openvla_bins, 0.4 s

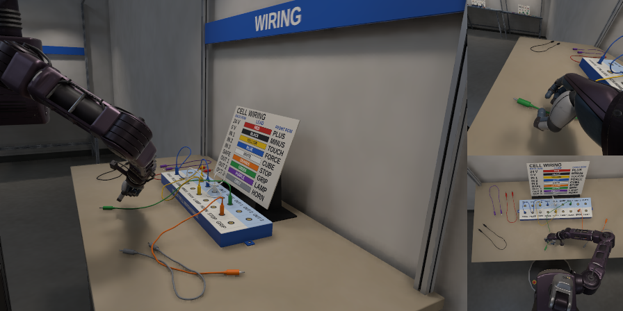R -381 145 1143, -54 82 19, -4 -25 97, 13, tips 14 22 91, 14 57 91, 6 37 62, -8 34 55, -18 33 50. Base. Camera 481, 3 -97 -25

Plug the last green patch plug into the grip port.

120 133 131 128 128 128 41 128 128 128 128 128 128 128 128 128 128 128 128 128 128 128 128 128 128
